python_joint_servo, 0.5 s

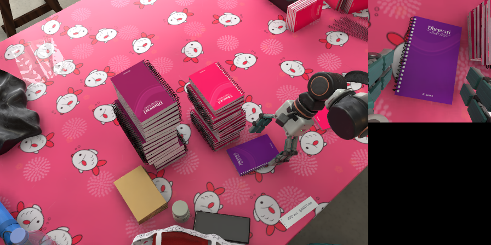R joints 58 37 159 34 87 94, 414 -345 33, 49 26 -83, 46 -89 0, 107. Torso joints 22. Camera 552 149 929, 10 -53 -84, -99 -10 -6
arm.servo_j([1.008, 0.640, 2.783, 0.587, 1.525, 1.640])
arm.gripper.move(0.107)
torso.move(0.022)

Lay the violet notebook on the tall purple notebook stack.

arm.servo_j([0.988, 0.659, 2.803, 0.587, 1.514, 1.655])
